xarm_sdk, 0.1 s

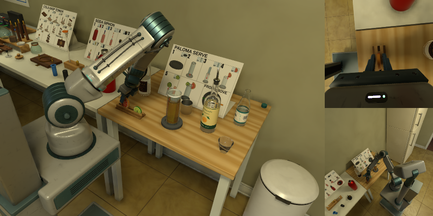R 497 156 62, -2 41 -91, 100 2 -1, 20. Base. Camera -302 -602 774, 69 44 -57, 57 -82 4
arm.set_servo_cartesian([497.0, 156.0, 61.6, -179.5, -24.1, 91.0])
arm.set_gripper_position(156)
base.move(0.0, 0.0, 0.0)

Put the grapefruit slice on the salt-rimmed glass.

arm.set_servo_cartesian([497.0, 155.6, 61.3, -179.5, -24.1, 91.1])
